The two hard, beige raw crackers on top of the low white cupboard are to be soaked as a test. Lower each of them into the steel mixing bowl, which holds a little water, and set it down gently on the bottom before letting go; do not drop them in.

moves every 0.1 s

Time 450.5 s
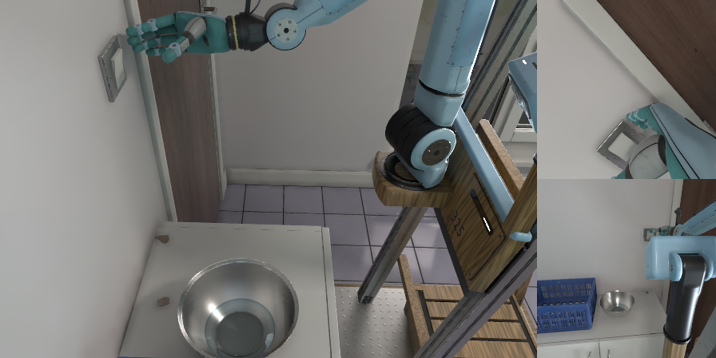C540 R452581434425513435434500575096t515488623i521606624m504606625r487607622l472604602e595540461

R501499500
Rm500498500
Ri498500500m500481499r500489501l500498501
Ri496500500m500456485r500458494l502476507
Ri495500500m502445462r502437467l506446496
Rm502460457r503450448l507439468
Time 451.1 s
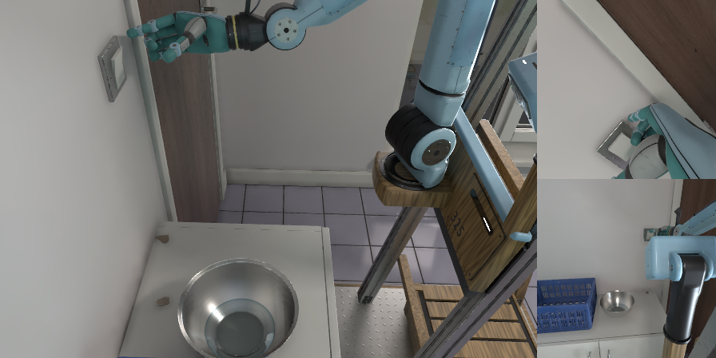C540 R452581434425513435434500575080t515488623i517606624m504560609r488562613l474576609e595540461

Ri498500500m502483469l505462455
Rl501489465
Rm500499494l500500486
Ri499500500m500500496r500501495l500501494
R503508498501502499500t500503501i500496501
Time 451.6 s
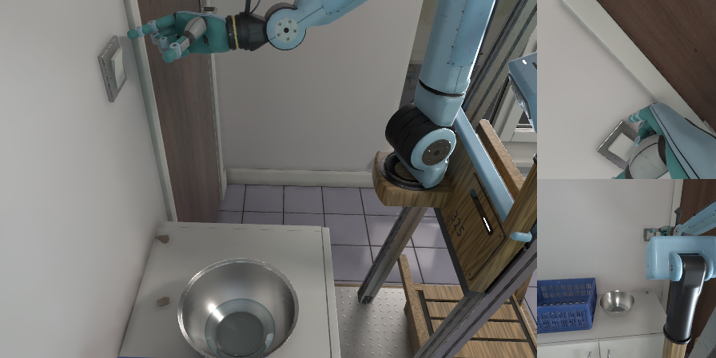C540 R452581434425513435434500575072t515488623i515605624m506544575r490540568l478538561e595540461

R507522497503504496500t500507501i500493501
R511540495506507493500t500510501i500491501
R514554494508509490500t500511500i500490500
R513563493509511488500t500509499i500490496
R510568492509512486500t500509494i500490491
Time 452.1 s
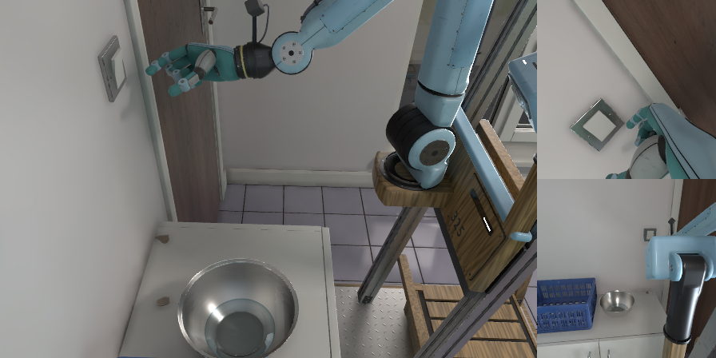C540 R456599432421526445443500582048t515503624i515588623m506544575r490540566l478539560e593540458

R505570492509512486500t500510488i500491487
R500570492508513485500t501511484i501491486
R497571493508513484500t500510488i500496493
R495570493508513484500t500505493i501496496
R493570493508513484500t499502500i500498500
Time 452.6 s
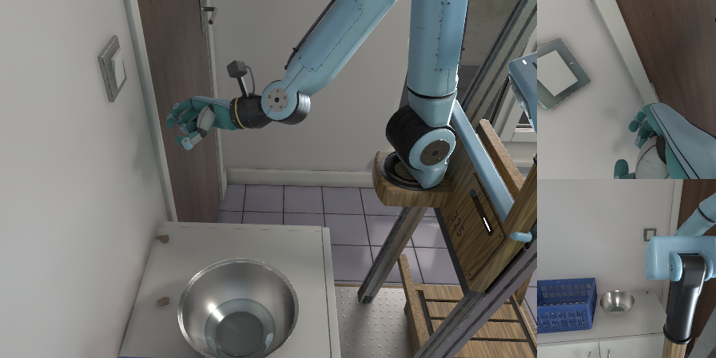C540 R455629430421548463458501591028t516517607i516577608m506544575r490540566l478539560e575541453

R492570492507513484500t501509498i502489496m500500497r500500497l501501498
R490570492506513484500t500501500i500499500m500500499r500500499l500501500
R488570492505513484500
R487570492505513483500m500500502r500500501l500500501
R486570492504513483500m500500501r500500501
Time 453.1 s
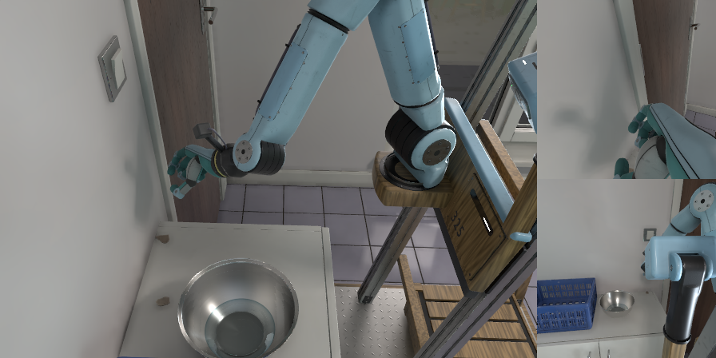C540 R451655428427566479474501596026t516519607i516575608m506544574r490540565l478539560e548549443

R486569492504512484500
R486569492504512484500
R487566494503511486500
R490561496502509488500
R494553497501507491500
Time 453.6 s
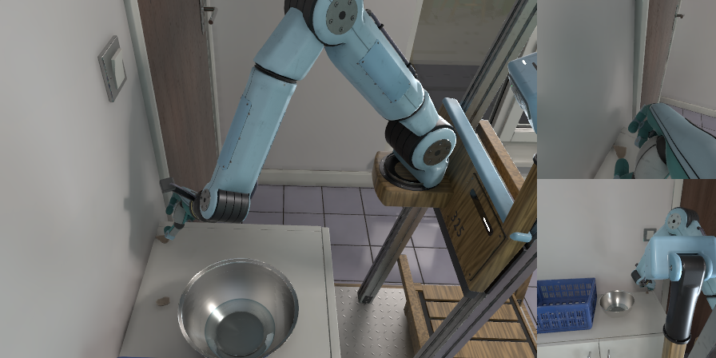C540 R446683426441580494490500599026t516518607i516575608m506544574r490540566l479539560e525565433

R497543498501505494500
R498530499501503496500
R500517500
hold
hold
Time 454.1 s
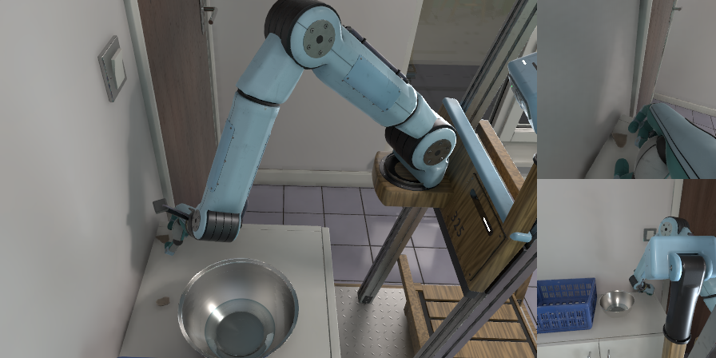C540 R445695425445584497494500600026t516518607i516575608m506544574r490540566l479539560e517573430

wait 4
R501498500
hold
hold
R501498500
hold
hold
hold
R500499501500499500500
R499500503500498500500
R498501504500497500500
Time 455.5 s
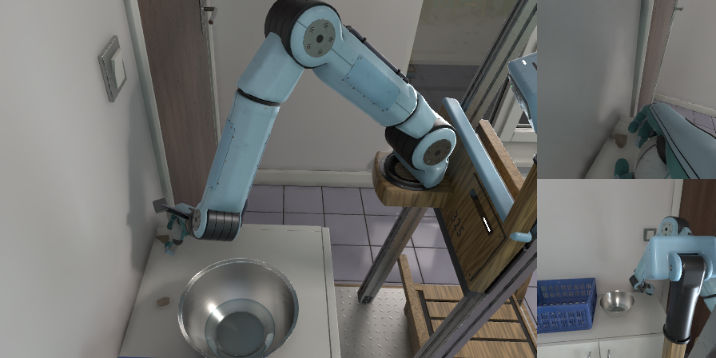C540 R445695426446584496493500600026t516518607i516575608m506544574r490540566l479539560e517573430

R497502505500496500500
R496502505500496500500
R496502505500496500500
R496501504500496500500
R496501504500496500500
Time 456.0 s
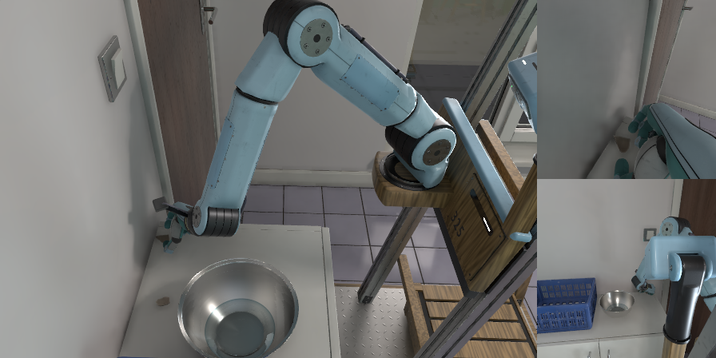C540 R443696427446584494488500599026t516518607i516575608m506544574r490540566l479539560e516573431

R496502504500496500500
R497503504
R498504503500498500500
R499505502
R500506501
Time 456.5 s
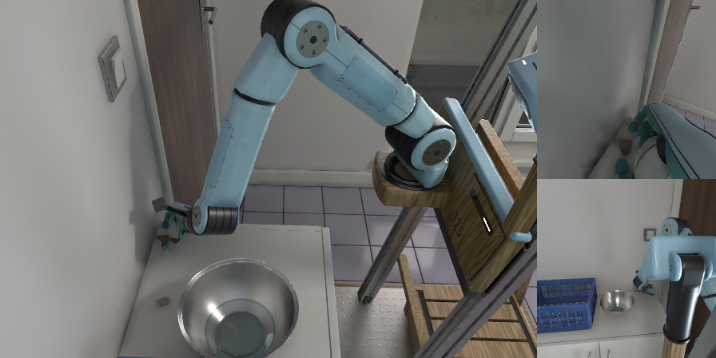C540 R442698428447584492484500599026t516518607i516575608m506544574r490540566l479539560e515574432

R501506501
R501505500
R501505500
R501505500
R501505500
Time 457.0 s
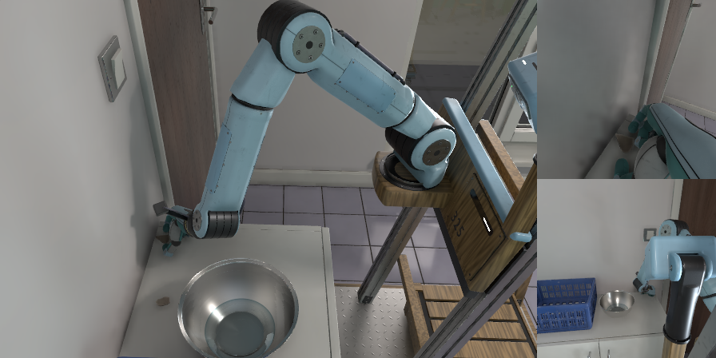C540 R442701429447584492484500599026t516518607i516575608m506544574r490540566l479539560e514576431

R501504500
R501504500
R501499500
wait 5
R500499501t500501500i500499500
R499499502t501505500i501495500
hold
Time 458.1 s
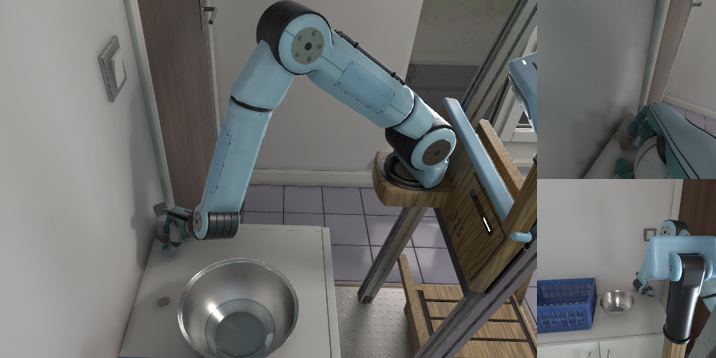C540 R441701429447584492484500599024t516520607i517574608m506544574r490540566l479539560e513577431

Ri500495500
Ri500495500
Ri501495500
Rt500502500i501495500
Rt500503500i500495500
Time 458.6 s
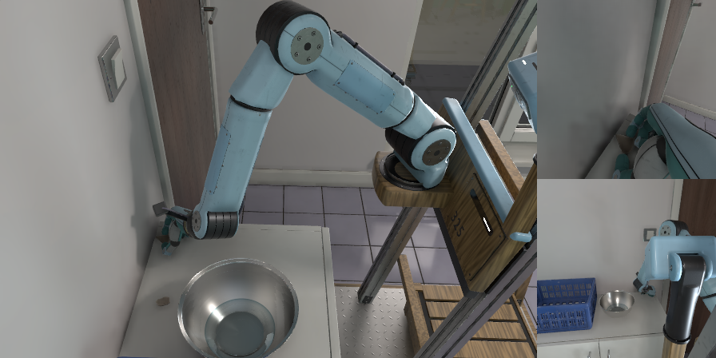C540 R441702429447584492484500599016t517524607i518566608m506544574r490540566l479539560e513577431

Rt500504500i500495500
Rt500504500i500495500
Rt500500499i500499499
Rt500501498i501497498m500500498r500500498l500500498
Rm500500497r500500497
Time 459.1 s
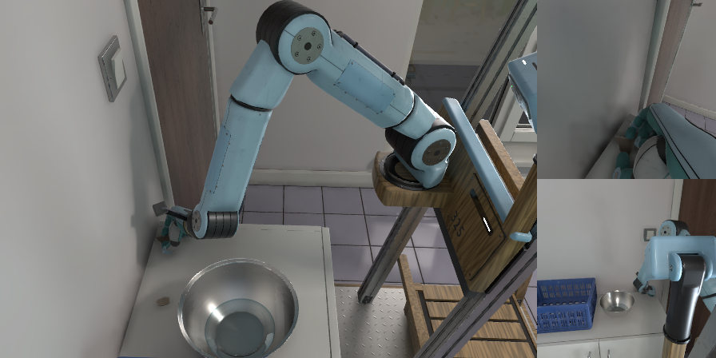C540 R441701429446584492484500599012t517526606i518562608m506544574r490540566l479539559e513577431

Rt500503499m500500497l501500497
Rm500500497r500500497
Rm500500497r500500497l500500498
Ri500497499m500500497l500500498
Rr500501498l500501498
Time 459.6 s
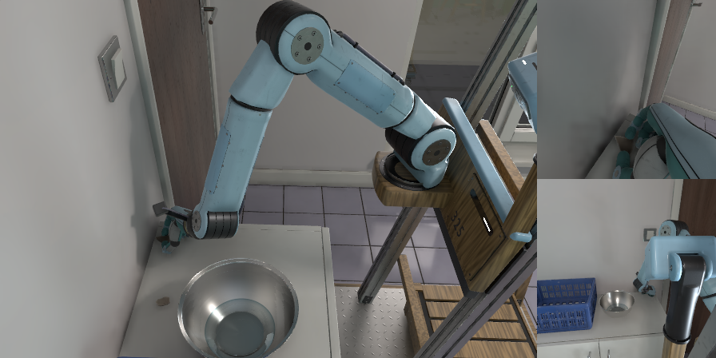C540 R441701429447584492484500599011t517528606i518562607m506544569r490540561l479539556e513577431

Rm500500498
Rl500501499
Rr499501499
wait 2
R504493501500496500500
R508484501500492500500
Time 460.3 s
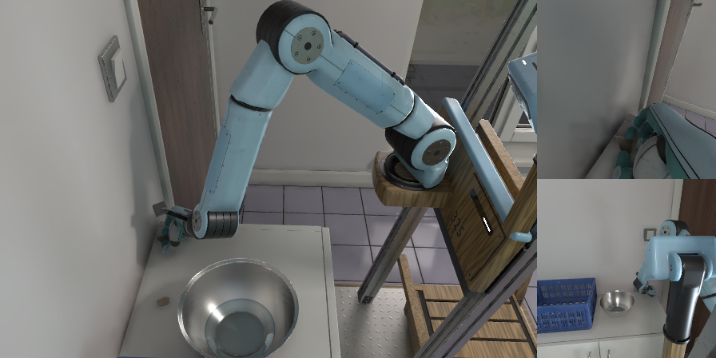C540 R441701429447584491483500599011t517528606i518563608m506544567r490542559l478541554e513576432

R514472501500487500500
R518462499500482499500
R522457495500479499500t500501499
R523456489500476499500m500500501r500500501
R523459480500475499500
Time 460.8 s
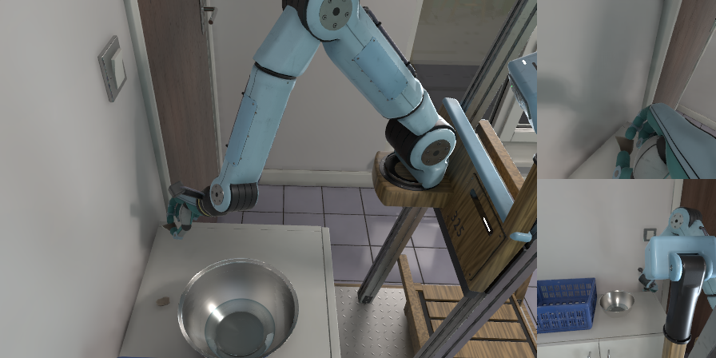C540 R448688427451585479461500592011t518528606i518563608m506544567r490542559l478541554e526563438

R522462474500475498500l501499501
R521465470501475498500
R521466468501475499500
R521467466501475499500
R521468465500475499500
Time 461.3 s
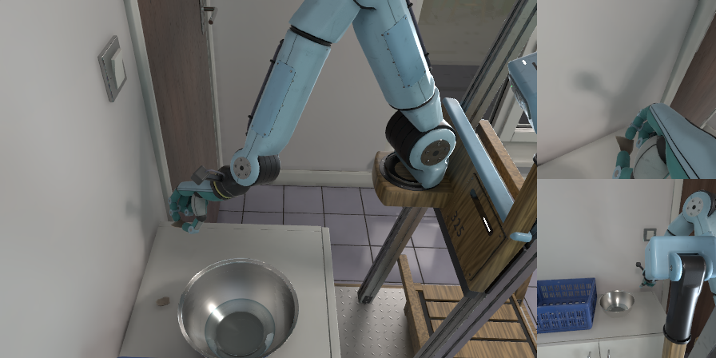C540 R456674415463586465432500573011t518528606i518563608m506544567r490541560l479540555e541552443

R522473463501475499500
R524479461501474499500
R527486459501474499500
R528491457501474499500
R529493456501475499500
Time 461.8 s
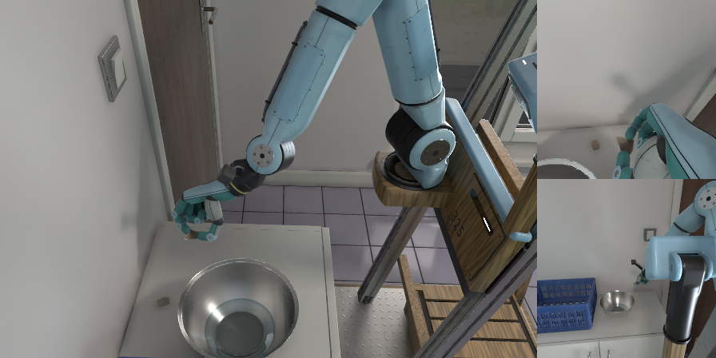C540 R466666399478587455411501545011t518528606i518562608m506544567r490541560l479540555e551547445

R529495455501475499500
R529495455501475499500
R529496454501475499500
R528497454501475499500
R528499454501475499500
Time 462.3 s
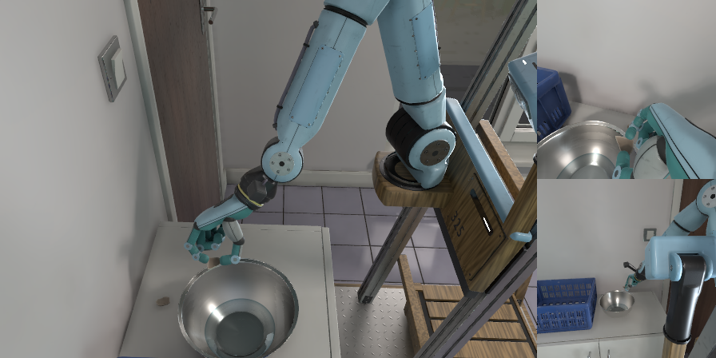C540 R478665380496588453401501512011t518528606i518562608m506544567r490541560l479540555e553547445

R526507457501478500500
R523516460500481500500
R519522467500485500500
R514522474500489500500
R509516484
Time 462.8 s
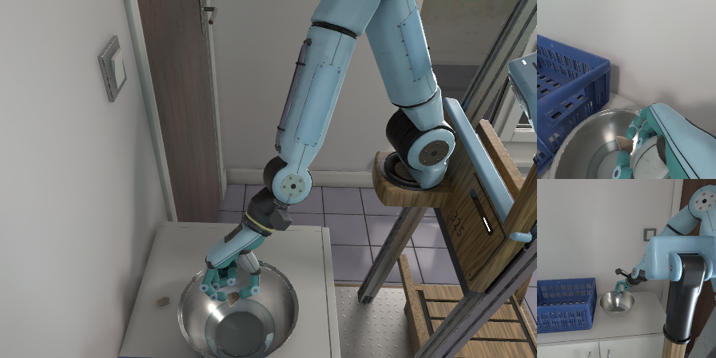C540 R487671365508589454401502486011t518528606i518562608m506544567r490541560l479540555e544551443

hold
hold
hold
hold
R501510499504500500500
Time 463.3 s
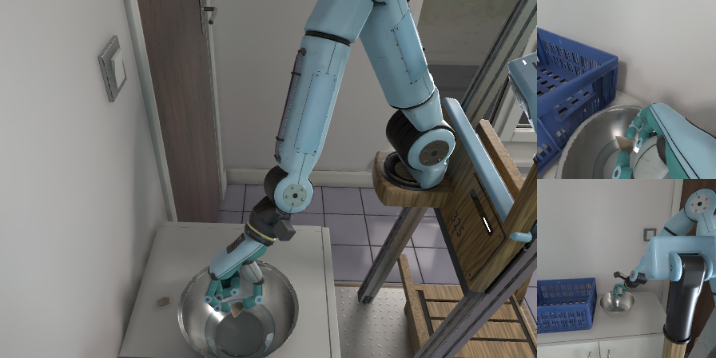C540 R488673363509589454401502484011t518528606i518562608m506544567r490541560l479540555e541553442

R502522498509500501500
R502536497513499501500
R502543496515499501500
R502544497513500501500
R502540498510500501500
